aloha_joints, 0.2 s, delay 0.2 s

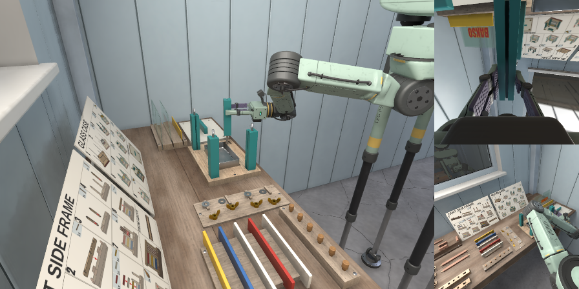R joints 19 103 124 120 -13 -116 51, 601 -432 889, 96 -26 2, 26 96 0, 29. Torso joints 616. Base. Camera 1004 507 1252, -31 -84 -45, -94 35 -1
[0.327, 1.793, 2.157, 2.096, -0.225, -2.025, 0.885, 0.24, 0.616, 0.000, 0.000, 0.000]

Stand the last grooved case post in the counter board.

[0.351, 1.768, 2.203, 2.068, -0.235, -2.008, 0.841, 0.00, 0.617, 0.000, 0.000, 0.000]
